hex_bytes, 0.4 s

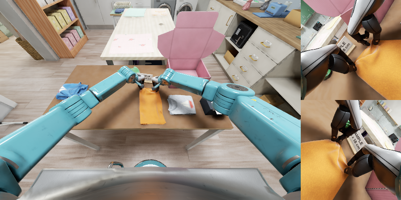R 39 548 491, 0 100 1, -39 -1 92, 4, tips 15 32 125, 16 59 126, 6 43 74. L -65 537 497, 0 100 1, -39 1 -92, 0, tips 15 -40 125, 17 -53 126, 7 -45 63. Base. Head 0 54. Camera 1365, 0 81 58, 100 0 0

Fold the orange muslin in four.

8027DF7F2800800800FEE80185180380B7967EC800800800800800800800800800FFF800800800800800800800800800800800800800800
